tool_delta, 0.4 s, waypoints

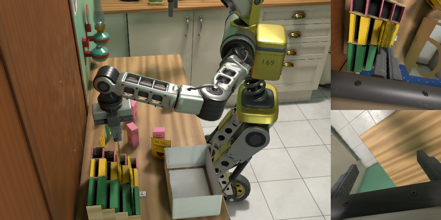R 37 641 1714, 0 100 0, -21 0 -98, 110. L -149 712 839, 5 100 4, 99 -6 15, 2. Base. Camera 949, 0 59 81, 100 0 0

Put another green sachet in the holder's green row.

R500500500 L397496496498499504501 B500500500
